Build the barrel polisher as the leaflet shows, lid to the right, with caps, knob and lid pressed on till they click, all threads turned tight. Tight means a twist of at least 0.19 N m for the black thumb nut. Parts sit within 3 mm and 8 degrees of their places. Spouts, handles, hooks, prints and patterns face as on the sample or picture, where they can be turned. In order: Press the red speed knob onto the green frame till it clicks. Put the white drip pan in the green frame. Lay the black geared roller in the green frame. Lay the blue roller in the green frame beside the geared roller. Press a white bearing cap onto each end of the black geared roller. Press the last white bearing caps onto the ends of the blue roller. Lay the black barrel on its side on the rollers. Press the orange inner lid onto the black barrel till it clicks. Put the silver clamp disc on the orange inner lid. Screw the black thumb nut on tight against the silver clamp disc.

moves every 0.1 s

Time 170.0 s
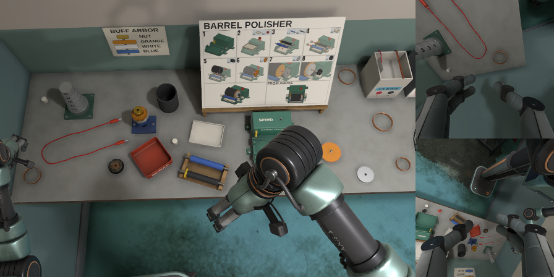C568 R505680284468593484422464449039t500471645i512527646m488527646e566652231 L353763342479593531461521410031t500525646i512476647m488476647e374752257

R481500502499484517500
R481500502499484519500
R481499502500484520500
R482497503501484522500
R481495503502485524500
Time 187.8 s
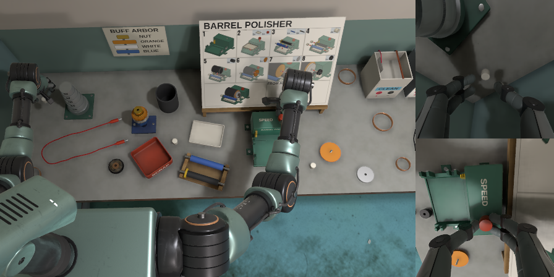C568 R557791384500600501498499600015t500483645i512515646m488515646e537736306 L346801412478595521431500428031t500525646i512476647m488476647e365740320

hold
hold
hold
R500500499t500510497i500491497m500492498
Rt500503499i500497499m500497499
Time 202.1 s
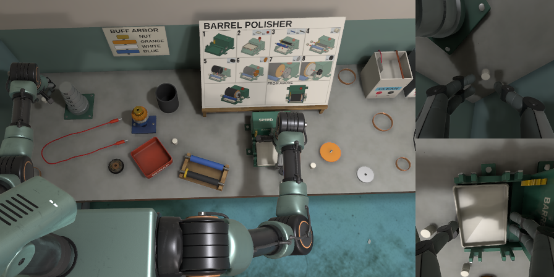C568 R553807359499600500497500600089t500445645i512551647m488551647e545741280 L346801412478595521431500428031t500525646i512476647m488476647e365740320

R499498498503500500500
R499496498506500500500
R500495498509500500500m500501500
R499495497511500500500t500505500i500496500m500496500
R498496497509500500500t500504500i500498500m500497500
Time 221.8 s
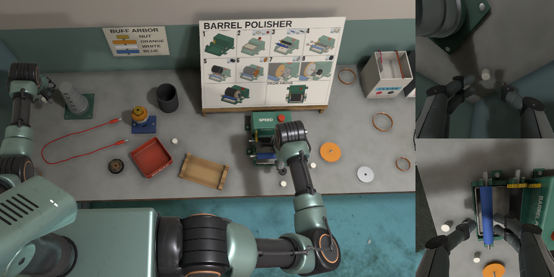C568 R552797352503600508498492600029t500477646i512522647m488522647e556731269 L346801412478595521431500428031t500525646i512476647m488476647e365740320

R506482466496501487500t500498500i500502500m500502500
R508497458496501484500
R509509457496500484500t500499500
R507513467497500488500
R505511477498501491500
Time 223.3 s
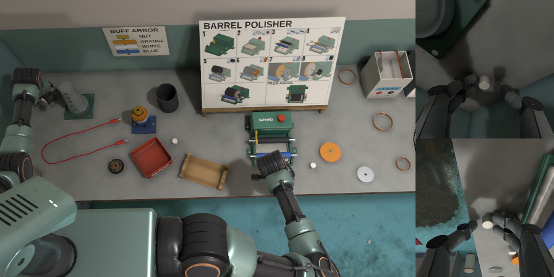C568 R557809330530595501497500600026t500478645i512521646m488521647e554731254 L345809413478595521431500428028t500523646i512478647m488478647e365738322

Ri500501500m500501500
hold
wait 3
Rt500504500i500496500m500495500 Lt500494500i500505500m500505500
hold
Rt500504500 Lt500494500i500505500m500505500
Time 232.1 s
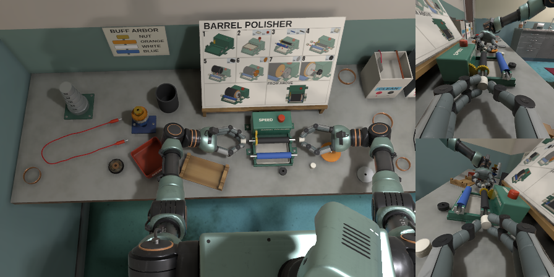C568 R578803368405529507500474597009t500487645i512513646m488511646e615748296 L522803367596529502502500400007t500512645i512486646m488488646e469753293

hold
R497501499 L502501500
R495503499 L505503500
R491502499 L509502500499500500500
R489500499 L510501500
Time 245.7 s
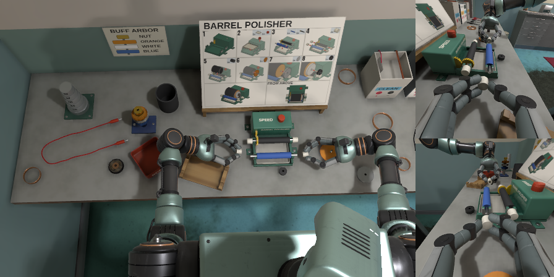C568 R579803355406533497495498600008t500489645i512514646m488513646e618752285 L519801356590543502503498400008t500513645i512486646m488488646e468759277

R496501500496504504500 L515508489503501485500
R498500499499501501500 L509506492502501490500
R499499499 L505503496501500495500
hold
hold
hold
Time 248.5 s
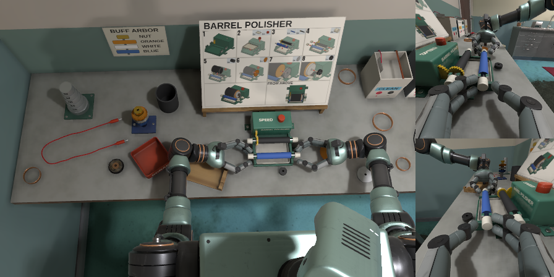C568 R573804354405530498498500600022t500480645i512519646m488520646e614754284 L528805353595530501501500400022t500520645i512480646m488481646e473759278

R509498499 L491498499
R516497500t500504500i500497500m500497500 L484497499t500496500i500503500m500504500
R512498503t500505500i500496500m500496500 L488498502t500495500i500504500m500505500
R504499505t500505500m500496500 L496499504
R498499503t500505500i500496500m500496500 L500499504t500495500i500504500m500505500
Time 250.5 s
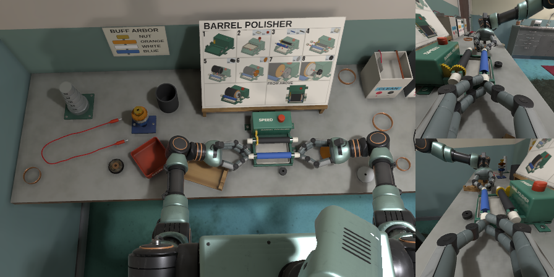C568 R575804355405531498498500600000t500493644i512509647m488507647e615753286 L526804354595531500500500400000t500507643i512490647m488496646e471758280

R482499502m500478487 L516499503m500522487
R489499503t500520489i500484491m500485491 L510498503t500481490i500517491m500514491
R496499503t500502497i500497497m500499497 L503498503t500498498i500503497m500499497
R504497503t500489501i500507500m500510500 L495497502t500510502i500493499m500488500
R511496503t500487502i500509500m500512500 L488495502t500513502i500492500m500486500
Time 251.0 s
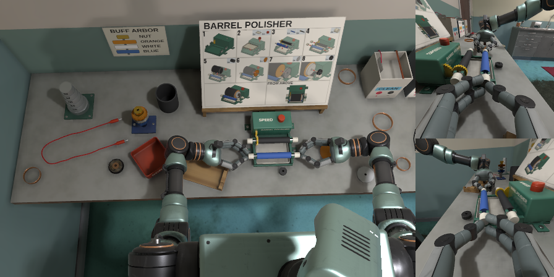C568 R576803356404529498498500600005t500489644i512511646m488510646e615752287 L524804355595530501501500400004t500511644i512488645m488491645e471758280

R511496501t500487502i500510501 L489496500t500513502i500491501m500487502
Rt500494501i500505501m500505501 Lt500506501m500494501
Rt500499500i500502500 Lt500501500i500498500
Lt500499500
hold
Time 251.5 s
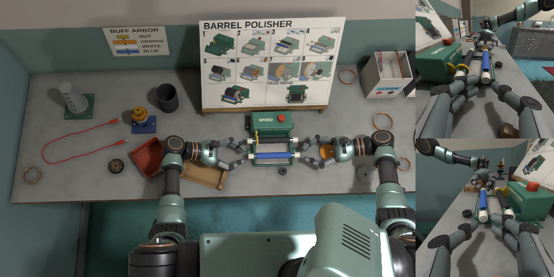C568 R578803356404529498498500600021t500480645i512518646m488518647e617752287 L523803355595530501501500400021t500520645i512482646m488482647e469759279

hold
R502491500 L496492500
R504482499 L491482499
R504471499 L485469498
R503463499 L481458498
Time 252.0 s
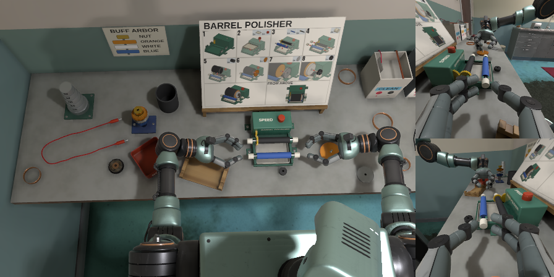C568 R580794356404530498498500600021t500481645i512518646m488518647e620752284 L518793355595530502502500400020t500519645i512482646m488482647e466759276

R500467498 L480454498
R499477498 L481456499
R499488499 L486465499
L491477499
L496488499
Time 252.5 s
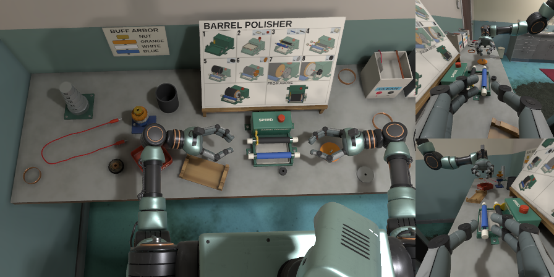C568 R580786356404530498498500600021t500481645i512518646m488518647e623752280 L510775355595530501502500400020t500519645i512482646m488482647e458759274

L499496499
R499499499
hold
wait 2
R500499499 B500501503
B500502511
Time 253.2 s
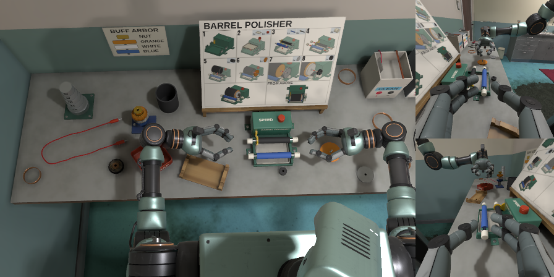C568 R579786356404529498498500600021t500481645i512518646m488518647e623752280 L510775354595530502502500400020t500519645i512482646m488482647e457759274

B499505524
B499508537
B498510548
B498511557
B498513564
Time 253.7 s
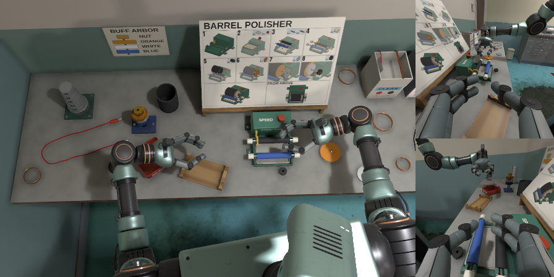C568 R553786362406529481481500598021t500481645i512518646m488518647e612752292 L485775348594530518519500402020t500519645i512482646m488482647e449759261

B498515571
B497515574
B497515575
B497514573
B497514571
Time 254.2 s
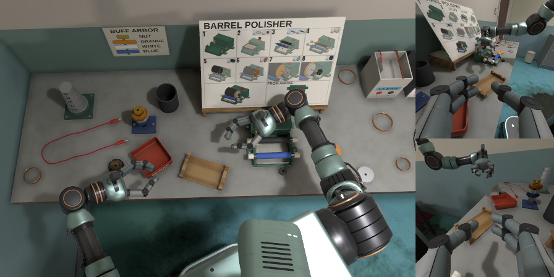C568 R515786361414529458456500590021t500481645i512518646m488518647e586752311 L452775331586530541543500410020t500519645i512482646m488482647e438759235

B497513566
B498512558
B498510549
B499508537
B499505526
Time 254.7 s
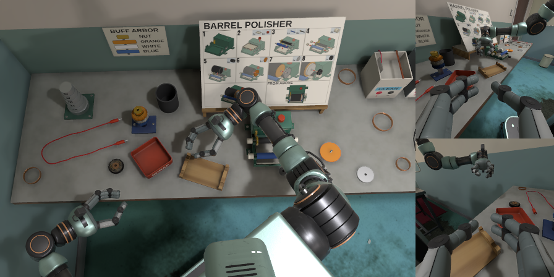C568 R482786353425530441438500578021t500481645i512518646m488518647e564752319 L428775310575530559562500421020t500519645i512482646m488482647e435759215

B500502513
hold
hold
hold
hold
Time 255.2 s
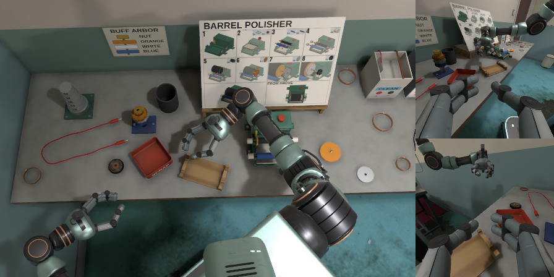C568 R481786353426529440437500578021t500481645i512518646m488518647e562752319 L427775309574530560563500422020t500519645i512482646m488482647e435759213

hold
R499498502503499499500
R497498508506497497500
R495497515511495495500
R492496520515493494500
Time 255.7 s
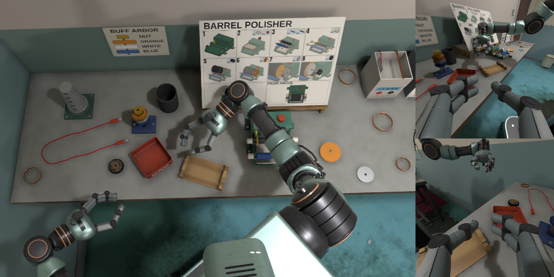C568 R479786358431540440433494574021t500481645i512518646m488518647e559750323 L427775309574530560563500422020t500519645i512482646m488482647e435759213

R491495523517492493500
R490495525518491492500
R490495524518491492500
R491494525519491492500t500496500i500504500m500504500
R491495524519492492500t500487500i500513500m500513500
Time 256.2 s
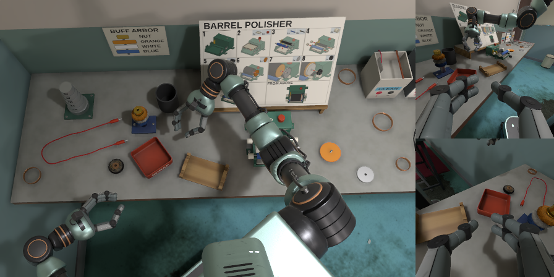C568 R474784372448569449420482557024t500479645i512520646m488520647e545745332 L427775309574530560563500422020t500519645i512482646m488482647e435759213

R491495523519492491500t500479500i500520500m500521500
R491494523518492491500t500475500i500526500m500526500
R491494524518492492500t500476500i500525500m500525499
R491495523519491492500m500517499
R490495523519491491500
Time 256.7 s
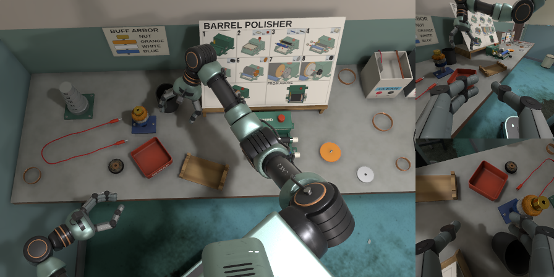C568 R470783386468590470409480536087t500448646i512551647m488551647e532739336 L427775309574530560563500422020t500519645i512482646m488482647e435759213

R490495523518492491500
R491496522518492491500
R490497521519491491500
R490498520519491491500
R490498519518491491500
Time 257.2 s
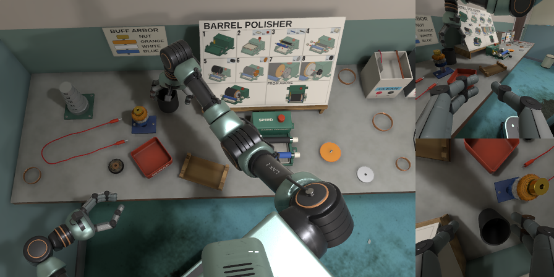C568 R464782399487599499402487514090t500446646i512553647m488553646e519733335 L427775309574530560563500422020t500519645i512482646m488482647e435759212

R489500517518491491500
R489502515517492492500
R491504513515493492500
R493503509512494494500
R496502505508496496500
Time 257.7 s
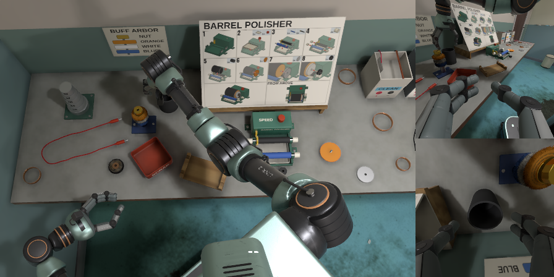C568 R459783407499597524400499498090t500446646i512553647m488553646e510731331 L427775309574530560563500422020t500519645i512482646m488482647e435759212

R499501502504498498500
hold
R501499499
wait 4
R502499499
hold
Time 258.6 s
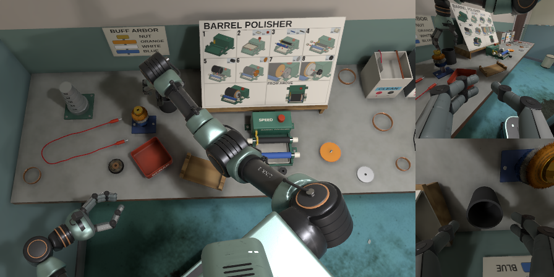C568 R459784408500597526400500497090t500446646i512553647m488553646e510732331 L427775309574530560563500422020t500519645i512482646m488482647e435759212

hold
hold
R501505499
R501512499t500501500i500498500m500498500
R501519499500501501500
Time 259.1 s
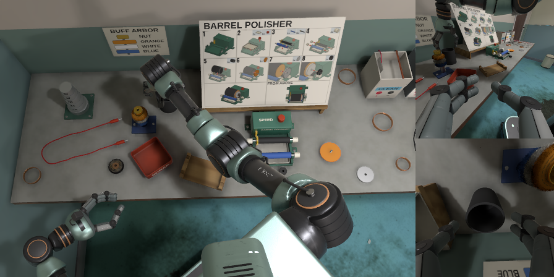C568 R459787408500597526400500498089t500447646i512552647m488552646e510732331 L427775309574530560563500422020t500519645i512482646m488482647e435759212

R501522499t500501500
R501521499
R501516499
R501511499
R501506499
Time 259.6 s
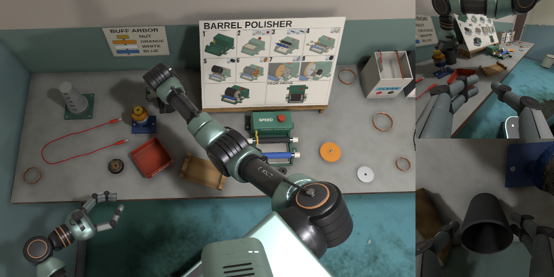C568 R459797408499597526400500498087t500447646i512551647m488551646e510731331 L427775309574530560563500422020t500519645i512482646m488482647e435759212

hold
hold
R501499499
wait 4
Rt500504500i500495500m500494500
hold
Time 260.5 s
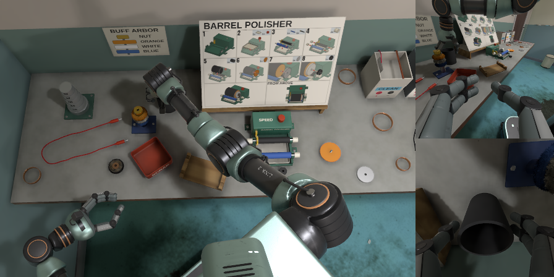C568 R459798408499597526400500498086t500448646i512551647m488550646e510731331 L427775309574530560563500422020t500519645i512482646m488482647e435759212

Rt500504500i500495500
Rt500503500i500495500m500495500
Ri500495500m500495500
Rt500502500i500495500m500495500
Rt500503500i500495500m500495500
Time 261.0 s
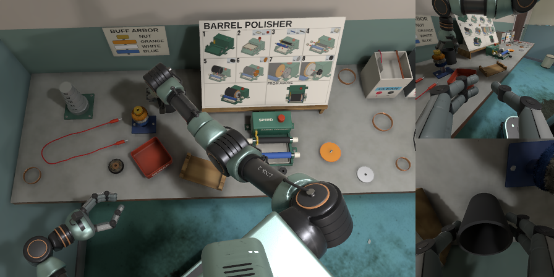C568 R459798408499597526400500498073t500452646i512543647m488543646e510731331 L427775309574530560563500422020t500519645i512482646m488482647e435759212

Rt500504500i500495500m500495500
Rt500499500i500495500m500495500
Rt500505500
Rt500519498i500487498m500487498
Rt500533494i500479496m500478496
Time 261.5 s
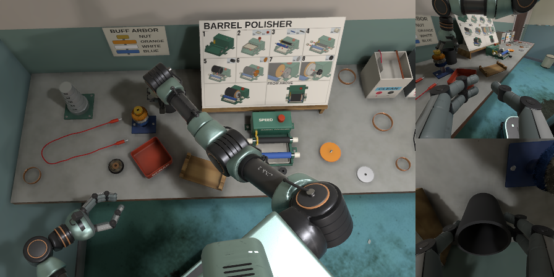C568 R459798408499597526400500498068t500454646i512539647m488539646e510731331 L427775309574530560563500422020t500519645i512482646m488482647e435759212

R501497499t500535492i500475495m500475495 L501495499
R501494499t500536491i500473494m500473494 L501488499
R502488498m500472494 L501483499
R503481497498501502500i500472494 L501482499
R507479494494502504500 L501486499
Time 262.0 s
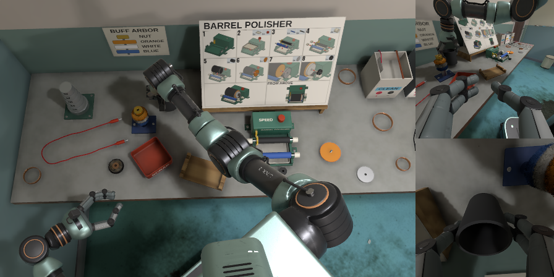C568 R459792407497597523400497499066t500456645i512539647m488539646e511732331 L427768309574530560563500422020t500519645i512482646m488482647e434758212

R511484490490504507500 L501493499
R513489487487505510500
R514493484485506511500 L501499500
R514496481484506511500
R512496478483505512500
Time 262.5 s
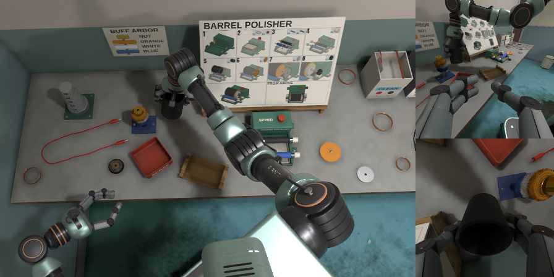C568 R466788398480598498403480512066t500456645i512539647m488539646e521737333 L427768309574530560563500422020t500519645i512482646m488482647e434758212

R510497476483505512500
R509497475483506512500
R508497474483506512500
R507496473483505512500
R506496472483505512500
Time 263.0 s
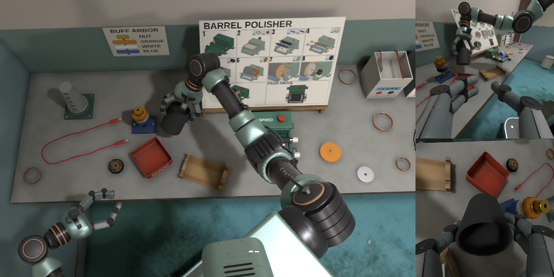C568 R469786384457586472411466531066t500456645i512539647m488539646e535742333 L427768309574530560563500422020t500519645i512482646m488482647e434758212

R506496471483505512500
R506496470483505512500
R505496470483505512500
R505496471483505512500
R505496470483505512500
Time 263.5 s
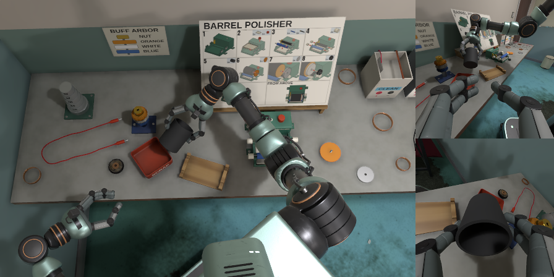C568 R472784368437563454423460551066t500456645i512539647m488539646e549748327 L427768309574530560563500422020t500519645i512482646m488482647e434758212

R505495470483505512500
R505495469483506512500
R505496470483506512500
R505496471484505511500
R505496476487504509500
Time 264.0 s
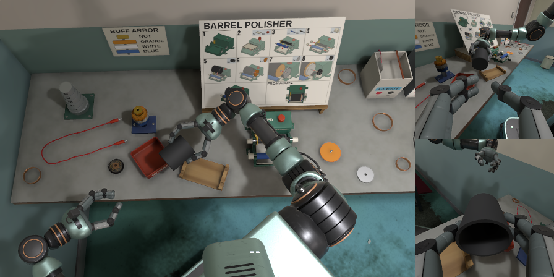C568 R474782352422532447438464570066t500456645i512539647m488539646e561753317 L427768309574530560563500422020t500519645i512482646m488482647e434758212

R503497483491503506500
R502498491495501504500
hold
R500499498
hold
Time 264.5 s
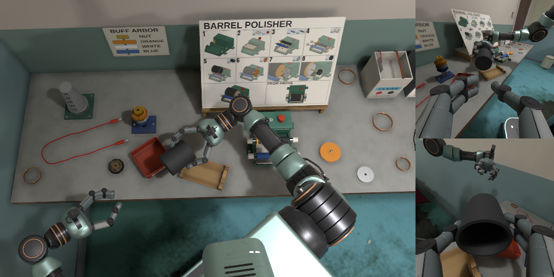C568 R474781349419525446441466573066t500456645i512539647m488539646e564754314 L427768309574530560563500422020t500519645i512482646m488482647e434758212

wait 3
R500499499
hold
hold
R500499499
hold
B500500499
B500497490
B499492475
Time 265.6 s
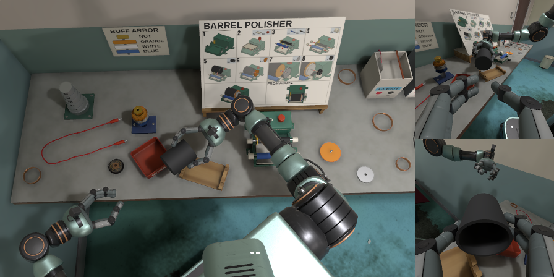C568 R476781350418525448442466574066t500456645i512539647m488539646e565754313 L429768311576530558561500421020t500519645i512482646m488482647e434758213

B499486458
B498482445
B498480438
B497479436
B498480440
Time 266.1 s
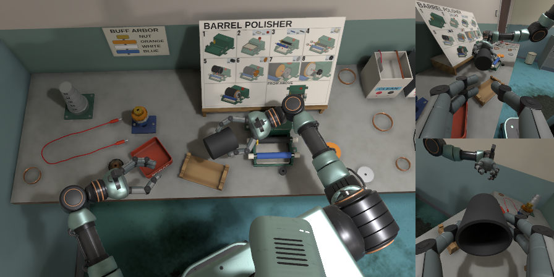C568 R513782361409525467460466585066t500456645i512539647m488539646e589754306 L458768333586530541543500410020t500519645i512482646m488482647e440758235

R499498497 B498484449
B499489462
B499495481
B500497489
B502495482
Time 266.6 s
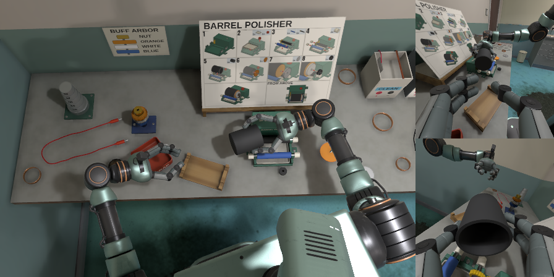C568 R530781362406525477469466589066t500456645i512539647m488539646e602754299 L472768340590530531533500406020t500519645i512482646m488482647e446758247

B503489466
B504484450
B504480439
B505479435
B505480437
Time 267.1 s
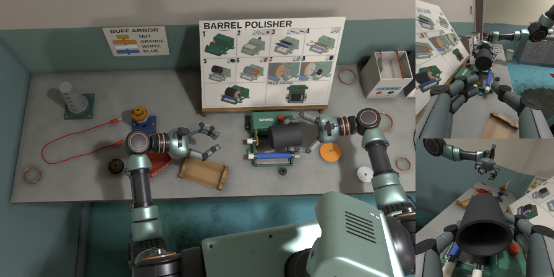C568 R565782364403525496488466593066t500456645i512539647m488539646e620754289 L504768355595530512512500401020t500519645i512482646m488482647e457758267

B504483445
B503487458
B501492474
hold
hold
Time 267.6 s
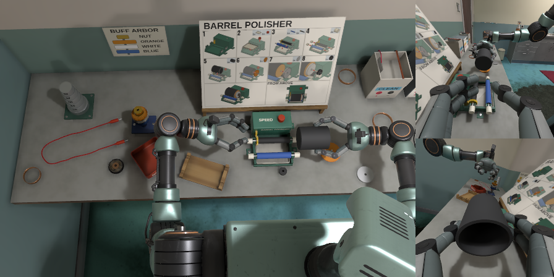C568 R583781362403525507498466594066t500456645i512539647m488539646e632754279 L521768359595530501501500400020t500519645i512482646m488482647e467758279

hold
hold
hold
hold
hold
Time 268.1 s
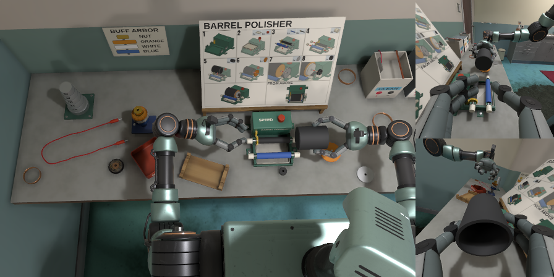C568 R582781362403525507498466594066t500456645i512539647m488539646e631754279 L520768359595530501502500400020t500519645i512482646m488482647e466758279

hold
hold
R492500499
R482503499
R469506499500500501500
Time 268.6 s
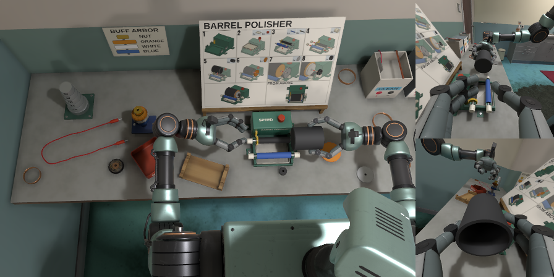C568 R577783362403525507498466594066t500456645i512539647m488539646e629755279 L521768359595530501502500400020t500519645i512482646m488482647e467758279

R459508500500500502500
R455510500
R455511499501500501500
R465508498
R478505498
